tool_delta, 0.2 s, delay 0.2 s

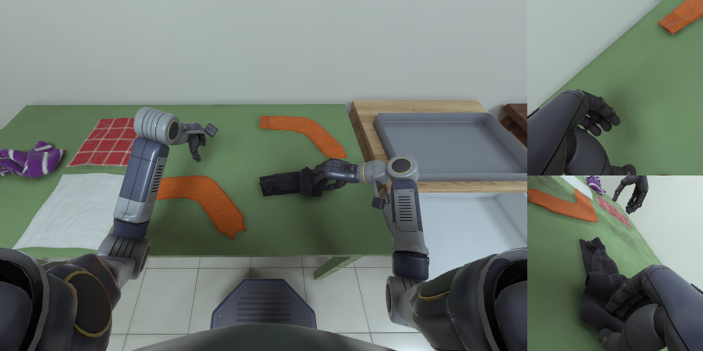R 190 588 356, -32 94 13, -87 -34 35, 21, tips 15 27 124, 21 61 126, 4 64 125, -12 64 122, -28 64 109. L -209 508 440, 0 100 -1, 0 -1 -100, 53, tips 15 -13 125, 21 -81 126, 4 -81 125, -13 -81 122, -27 -83 109. Base. Head 0 56. Camera 1411, 0 83 56, 100 0 0

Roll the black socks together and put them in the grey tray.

R500502502500500500483t500508500i500488499m500491500r500492500l501492500 L500500500500500500501t500500500i500500500m500500500r500500500l500500500 B500500500
